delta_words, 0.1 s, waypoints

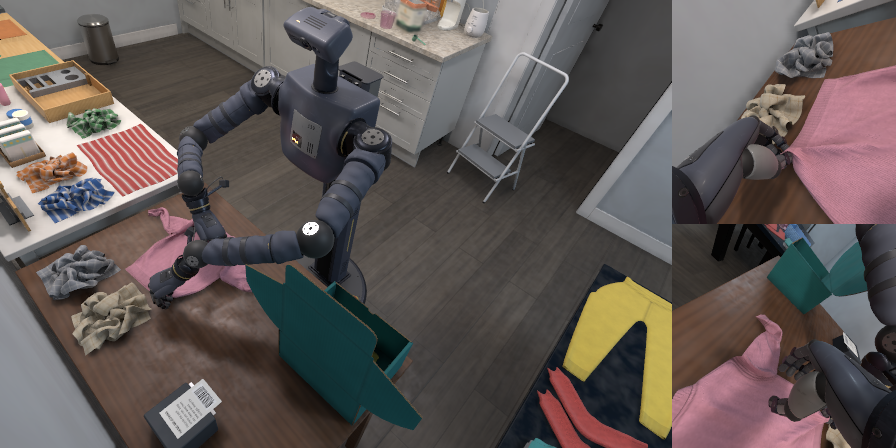R -268 978 814, -8 99 -9, 70 -1 -71, 40, tips 15 20 125, 21 74 125, 4 74 125, -13 75 122, -28 77 109. L -375 1020 667, -1 100 5, 96 0 27, 0, tips 17 -49 122, 19 -64 125, 5 -45 124, -13 -51 122, -28 -53 110. Base. Camera 1057, 8 71 70, 99 -11 0

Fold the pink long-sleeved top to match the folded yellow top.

R right 11 down 7 near 9 tipnear 1 ccw 4 tipleft 1 open 1t500500500i500500500m500500500r500500500l500500500 L right 0 tipaway 0t504466477i500521492m501508495r500500500 B500500500
